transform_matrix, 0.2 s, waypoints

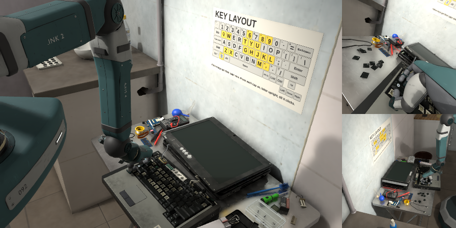R 236 435 25, -18 16 -97, 68 73 0, 14, tips 17 26 107, 17 67 107, 6 43 74. Base. Camera 387 -313 695, -4 86 -51, 100 5 0
matrix: -0.714 0.678 -0.176 0.236 0.660 0.735 0.157 0.435 0.235 -0.004 -0.972 0.025; gripper: 0.014; thumb: 0.017 0.026 0.107; index: 0.017 0.067 0.107; middle: 0.006 0.043 0.074
base: 0.000 0.000 0.000

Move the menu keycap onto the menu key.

matrix: -0.713 0.680 -0.172 0.236 0.662 0.733 0.156 0.435 0.233 -0.003 -0.973 0.025; gripper: 0.013; thumb: 0.017 0.029 0.107; index: 0.018 0.065 0.108; middle: 0.006 0.043 0.075
